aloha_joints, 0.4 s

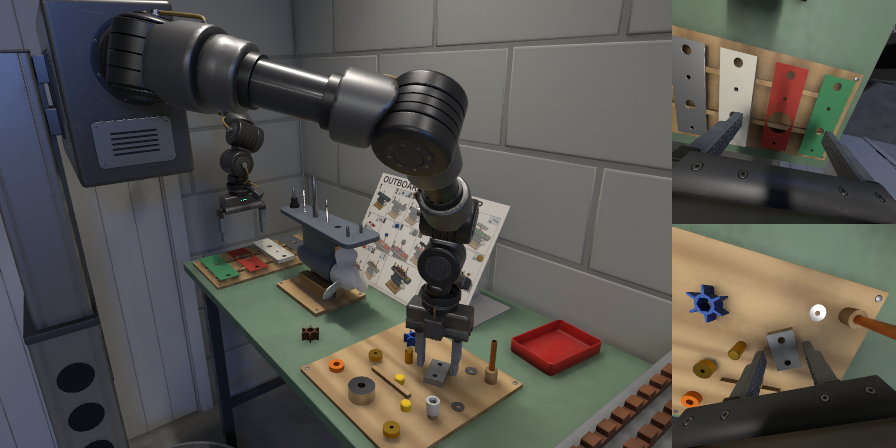R joints 74 51 -123 84 -44 -6 -86, 450 -457 28, 0 0 -100, 49 -87 0, 52. L joints 80 33 -124 121 -59 -26 84, 360 243 97, 0 1 -100, -100 -3 0, 110. Torso joints 855. Base. Camera -77 -959 560, 50 80 -34, 84 -54 -3
[1.403, 0.576, -2.170, 2.104, -1.023, -0.459, 1.472, 1.00, 1.289, 0.897, -2.144, 1.469, -0.765, -0.104, -1.502, 0.47, 0.855, 0.000, 0.000, 0.000]

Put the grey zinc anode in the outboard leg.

[1.403, 0.576, -2.170, 2.104, -1.023, -0.459, 1.472, 1.00, 1.260, 0.881, -2.144, 1.435, -0.742, -0.099, -1.512, 0.47, 0.855, 0.000, 0.000, 0.000]
